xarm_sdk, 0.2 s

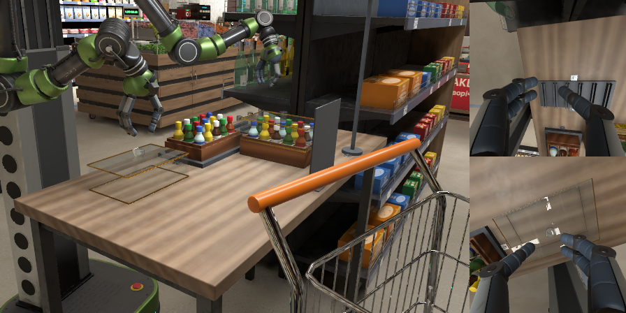R 388 -133 992, -1 -3 -100, -44 -90 3, 40, tips 0 -29 146, 12 28 147, -12 28 147. L 483 617 1017, -15 5 -99, 93 -34 -16, 32, tips 0 26 145, 12 -24 147, -12 -24 147. Base. Camera 1004 -1033 1283, -35 88 -32, 93 37 3
right.set_servo_cartesian([388.5, -133.3, 991.5, 178.2, -0.2, -25.8])
right.set_gripper_position(268)
right.move_thumb(0.0, -29.0, 145.7)
right.move_index(11.5, 27.8, 146.7)
right.move_middle(-11.5, 27.9, 146.8)
left.set_servo_cartesian([482.6, 617.3, 1017.5, -170.9, 0.2, 69.8])
left.set_gripper_position(219)
left.move_thumb(0.0, 25.6, 145.4)
left.move_index(11.5, -23.8, 146.7)
left.move_middle(-11.5, -24.0, 146.6)
base.move(0.0, 0.0, 0.0)

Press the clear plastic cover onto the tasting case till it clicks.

right.set_servo_cartesian([388.0, -138.9, 965.1, 178.1, -0.3, -25.9])
right.set_gripper_position(269)
right.move_thumb(0.0, -29.1, 145.7)
right.move_index(11.5, 27.9, 146.6)
right.move_middle(-11.5, 28.0, 146.7)
left.set_servo_cartesian([482.7, 617.4, 1017.5, -170.9, 0.2, 69.8])
left.set_gripper_position(220)
left.move_thumb(0.0, 25.9, 144.9)
left.move_index(11.5, -24.5, 146.6)
left.move_middle(-11.5, -23.6, 146.5)
base.move(0.0, 0.1, 0.0)
